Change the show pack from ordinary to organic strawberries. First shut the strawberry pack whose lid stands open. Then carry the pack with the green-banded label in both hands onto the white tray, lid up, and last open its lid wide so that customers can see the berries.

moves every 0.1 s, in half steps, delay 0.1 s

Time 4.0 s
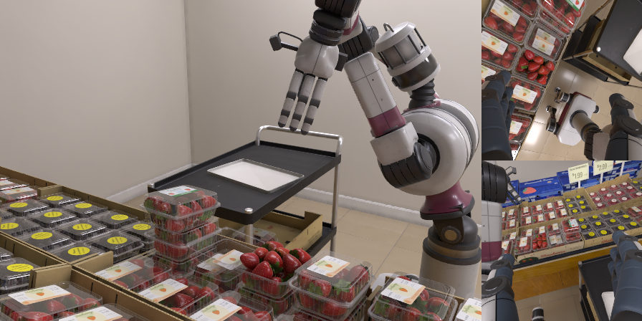C518 R572531604435528429428506569126t500425645i523574647m500574647r477574647e666548689 L532542473475592529521476595126t500576645i523426647m500426647r477426647e567511529

hold
L500502500
L502508504502502496500
L504522508504504488500
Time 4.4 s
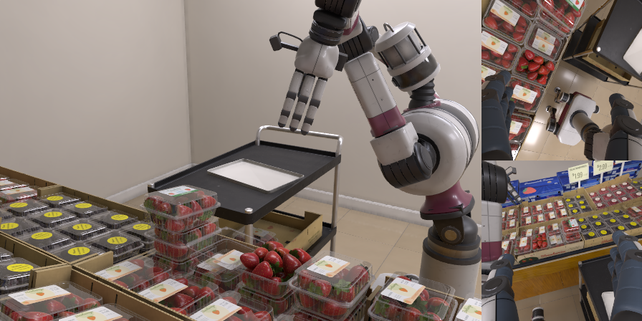C518 R572531604435528429428506569126t500425645i523574647m500574647r477574647e666548689 L532542473475592529521476595126t500576645i523426647m500426647r477426647e567511529

L508536514505504480500e494504502
L513548520507506474500e496504504
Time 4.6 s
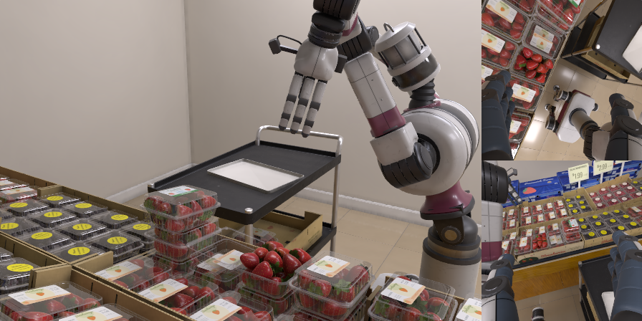C518 R572530604435528429428506569126t500425645i523574647m500574647r477574647e666548689 L532544474479593531522473594126t500576645i523426647m500426647r477426647e566512529

L521558527509510466500e492504502
L529568531511514456500e486508506
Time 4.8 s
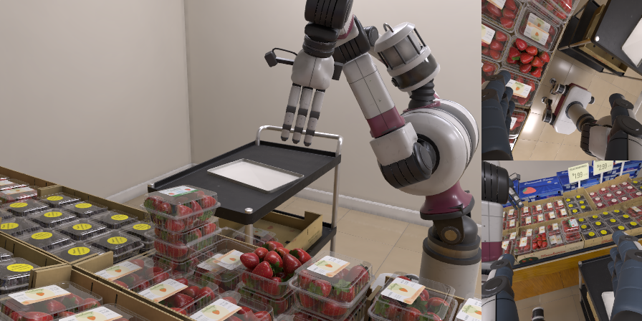C518 R571531604435528429428506569126t500425645i523574647m500574647r477574647e666548689 L534549476489593534521469593126t500576645i523426647m500426647r477426647e566512529

L537572535511518450500e484510508
L547572539510522442500e482512510
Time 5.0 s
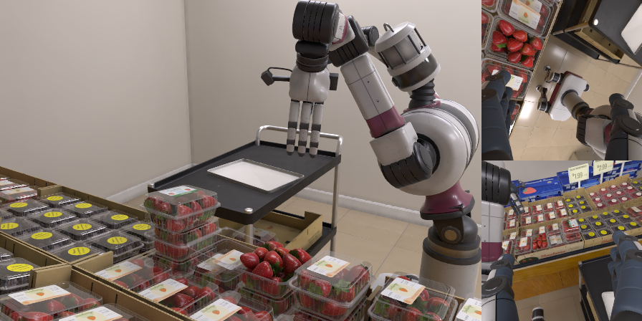C518 R572530604435528429428506569126t500425645i523574647m500574647r477574647e666548689 L537556480505592538520462590126t500576645i523426647m500426647r477426647e565513530

L557568541508526434500e480514511
L565560536508532430500e480516511
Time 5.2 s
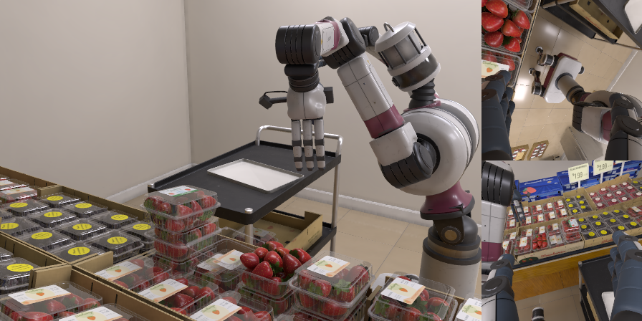C518 R571531604435528429428506569126t500425645i523574647m500574647r477574647e666548689 L542564484527587540518454587126t500576645i523426647m500426647r477426647e563514531

L567548530508540426500e478518513
L563534522510548424500e476518511
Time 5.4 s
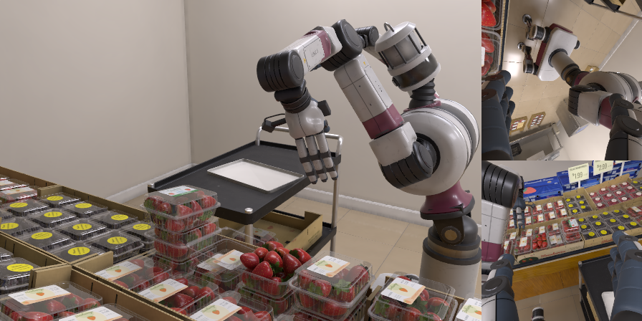C518 R572531604435528429428506569126t500425645i523574647m500574647r477574647e666548689 L550571488553576538515447584126t500576645i523426647m500426647r477426647e561515532

L552522513512556428500e476518509
L532516499520564433500e478516503
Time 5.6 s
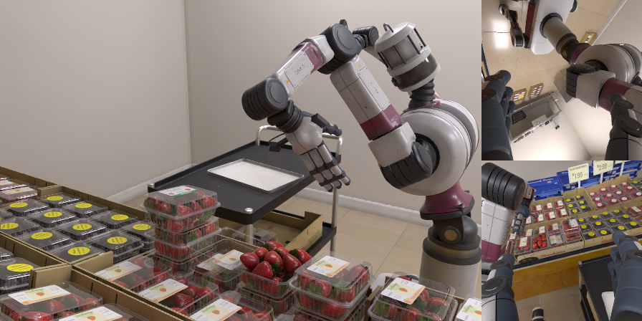C518 R571531604435528429428506569126t500425645i523574647m500574647r477574647e666548689 L558574490578556529513441579126t500576645i523426647m500426647r477426647e558517533

L508516492530570441500e476518497
L482520488541572447500e476516491
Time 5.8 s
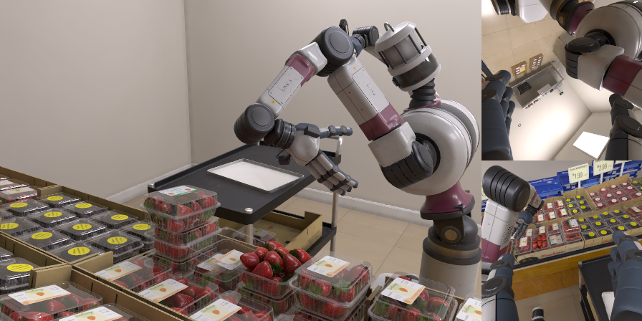C518 R572530604435528429428506569126t500425645i523574647m500574647r477574647e666548689 L562575490594532512515432572126t500576645i523426647m500426647r477426647e556519534

L460528489553572455500e476514483
L446536493561570458500e477512479
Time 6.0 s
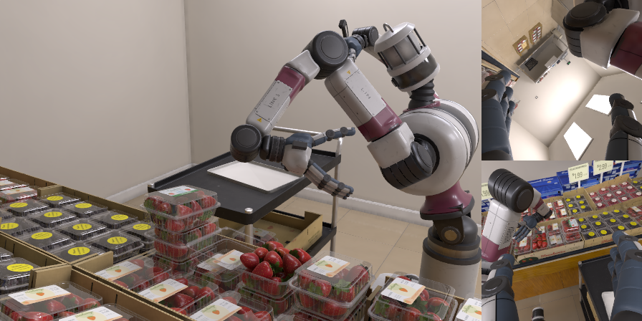C518 R571531604435528429428506569126t500425645i523574647m500574647r477574647e666548689 L560577488599512489516419556126t500576645i523426647m500426647r477426647e553521533

L434542504565570458500e479510477
L426546516565570458500e481510476
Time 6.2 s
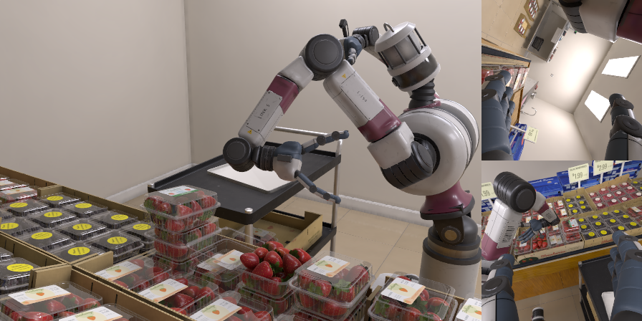C518 R572530604435528429428506569126t500425645i523574647m500574647r477574647e666548689 L555580487594502465514406532126t500576645i523426647m500426647r477426647e551522531

L425548528563568458500e483510478
L425548538559566460500e483510476
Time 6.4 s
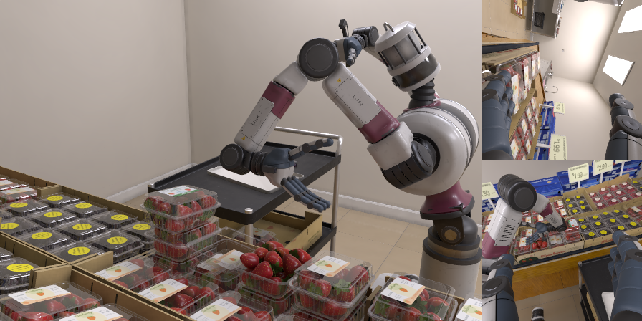C518 R571531604435528429428506569126t500425645i523574647m500574647r477574647e666548689 L546585488582499442503400506126t500576645i523426647m500426647r477426647e549524528

L425544550557564462500e485508474
L430540558553562465500e489506478
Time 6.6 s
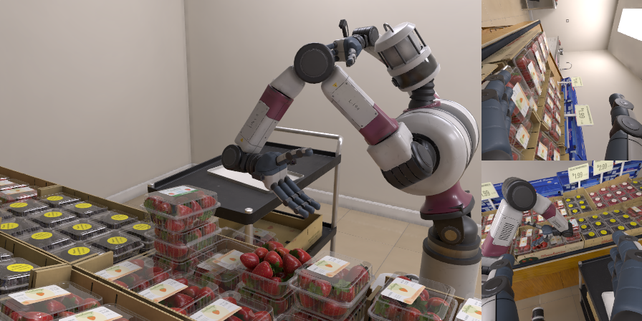C518 R571531604435528429428506569126t500425645i523574647m500574647r477574647e666548689 L538590491565503424487402485126t500576645i523426647m500426647r477426647e547525526

L436534566547560469500e489506478
L440526574541558473500e491504476
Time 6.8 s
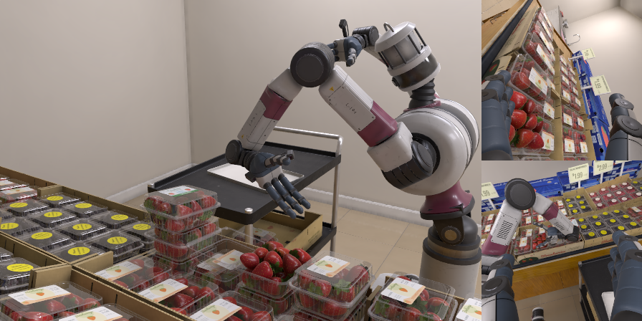C518 R572530604435528429428506569126t500425645i523574647m500574647r477574647e666548689 L530595497547511412469409471126t500576645i523426647m500426647r477426647e545526524

L446516575537556475500e493504480
L454510573533552479500e494504482
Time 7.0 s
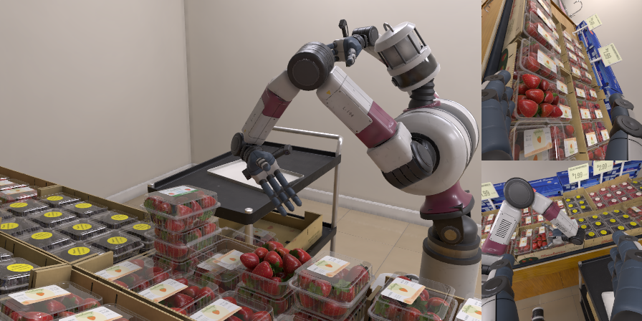C518 R571531604435528429428506569126t500425645i523574647m500574647r477574647e666548689 L523598505529522407453419466126t500576645i523426647m500426647r477426647e544526521

L458504571530546483500e496502482
L466498565526540487500e496502482
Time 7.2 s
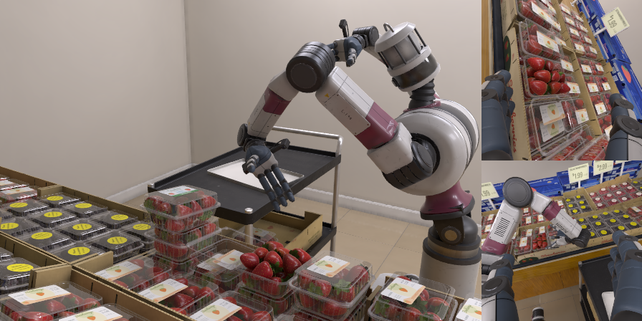C518 R571531604435528429428506569126t500425645i523574647m500574647r477574647e666548689 L517599513512532406439427467126t500576645i523426647m500426647r477426647e544527520

L474494559520536489500e496504486
L479492551516530492500e498502488
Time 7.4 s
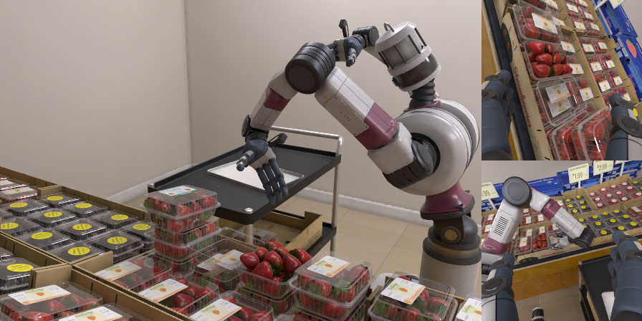C518 R572531604435528429428506569126t500425645i523574647m500574647r477574647e666548689 L513599520500541409431434471126t500576645i523426647m500426647r477426647e543527518

L483492540514524496500e498502488
L489490528510518498500e500500490
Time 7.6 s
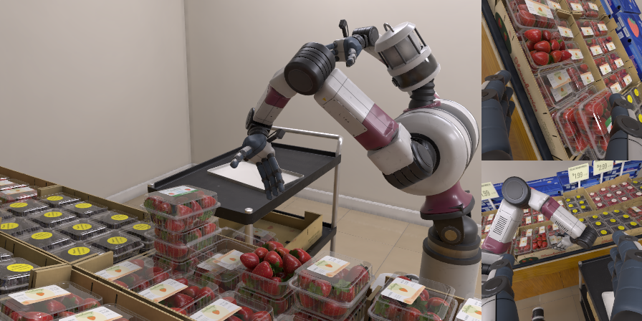C518 R571531604435528429428506569126t500425645i523574647m500574647r477574647e666548689 L510599526491546412426438475126t500576645i523426647m500426647r477426647e543527517

L492494518506512498500
hold
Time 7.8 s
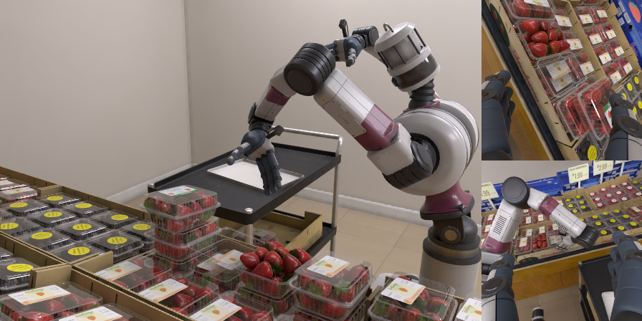C518 R572530604435528429428506569126t500425645i523574647m500574647r477574647e666548689 L509598529485550415423440478126t500576645i523426647m500426647r477426647e543527516

L498500502
hold
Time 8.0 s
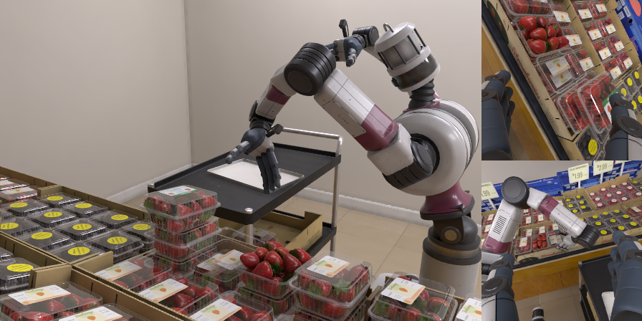C518 R571531604435528429428506569126t500425645i523574647m500574647r477574647e666548689 L508598530484551416422441479126t500576645i523426647m500426647r477426647e543527516

hold
hold
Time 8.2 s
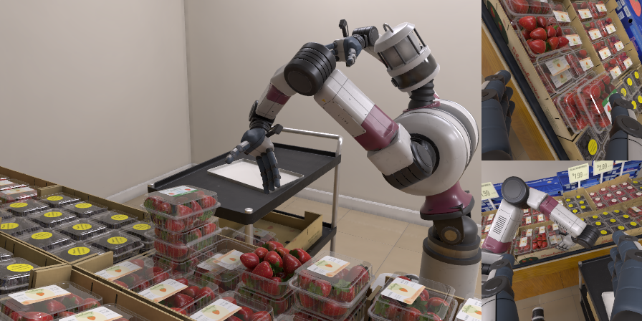C518 R572531604435528429428506569126t500425645i523574647m500574647r477574647e666548689 L508598530484551416422440479126t500576645i523426647m500426647r477426647e543527516

L512540494e504496518
L526578485e495508528
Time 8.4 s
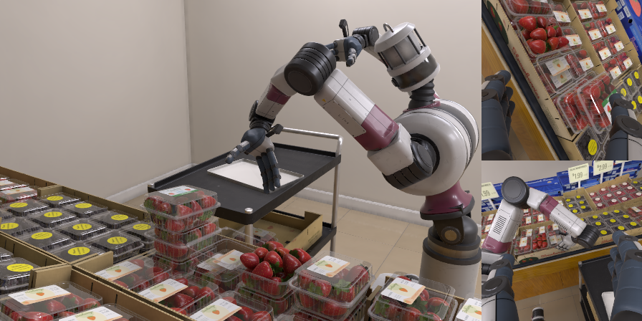C518 R572531604435528429428506569126t500425645i523574647m500574647r477574647e666548689 L508598530484551416422440479126t500576645i523426647m500426647r477426647e543527516

L532594481e480522519
L529596479
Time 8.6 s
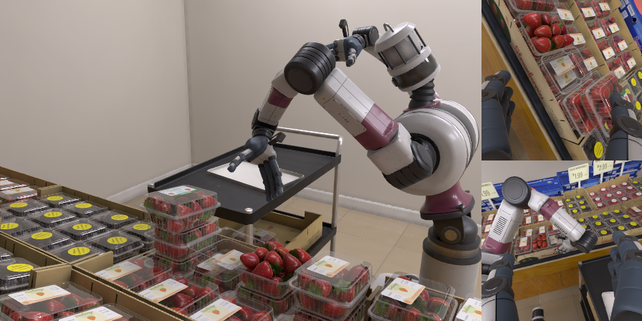C518 R572530604435528429428506569126t500425645i523574647m500574647r477574647e666548689 L511606529483551415423440479126t500576645i523426647m500426647r477426647e543528519

L529596479
L528592481
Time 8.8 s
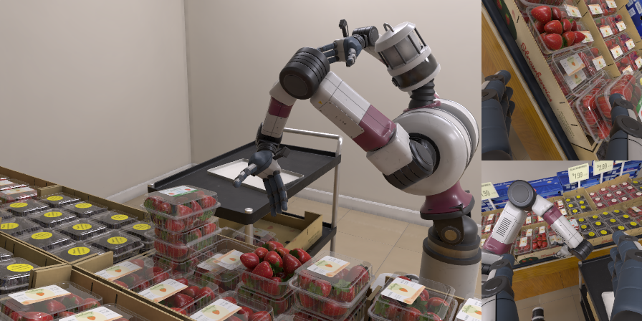C518 R571531604435528429428506569126t500425645i523574647m500574647r477574647e666548689 L514616527483550415423440479126t500576645i523426647m500426647r477426647e540531521

L522586481502502500500e470544517
L511578480e470548509
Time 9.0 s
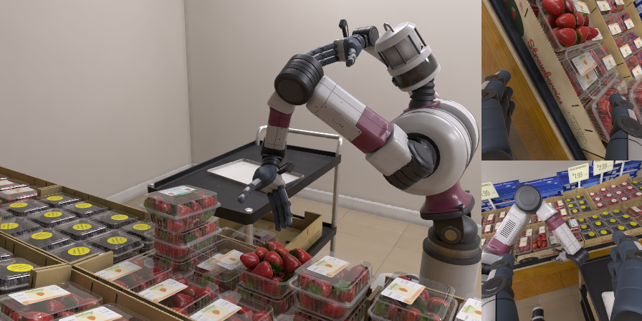C518 R572531604435528429428506569126t500425645i523574647m500574647r477574647e666548689 L517626524483550415423440480126t500576645i523426647m500426647r477426647e537535524

L499564478
L489548478
